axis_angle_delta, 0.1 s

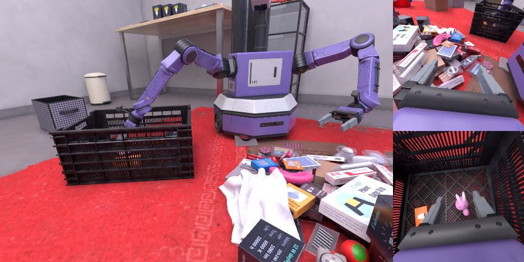R 233 -819 104, -1 -65 -76, -100 1 0, 66. L 492 144 176, 18 -91 -36, -98 -17 -7, 94. Camera 1198 -544 461, -93 12 -34, 14 99 -4

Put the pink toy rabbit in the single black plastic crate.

right position: 0.0 0.4 6.6; rotation: 0.98 -0.19 0.01 0.7
